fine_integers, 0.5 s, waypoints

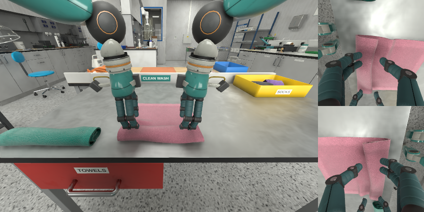R 474 -78 860, 4 10 -99, -100 -1 -4, 40, tips 0 -29 146, 12 28 147, -12 28 147. L 476 77 860, 3 -11 -99, 100 0 3, 40, tips 0 29 145, 12 -28 146, -12 -28 147. Base. Head 0 30. Camera 198 0 1065, 87 0 -50, 0 -100 0
47435,-7825,85966,-21587,21431,699,3995,0,-2888,14576,1152,2841,14689,-1152,2792,14673,47586,7724,86002,21470,21499,-877,4000,0,2893,14549,1152,-2822,14646,-1151,-2813,14651,0,0,0,4,5245

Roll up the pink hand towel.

47421,-7816,86322,-21549,21377,594,4106,0,-3087,14578,1152,2993,14687,-1151,2987,14676,47574,7761,86357,21429,21435,-757,4138,0,3091,14552,1151,-3035,14646,-1152,-3022,14652,7,20,0,3,5251
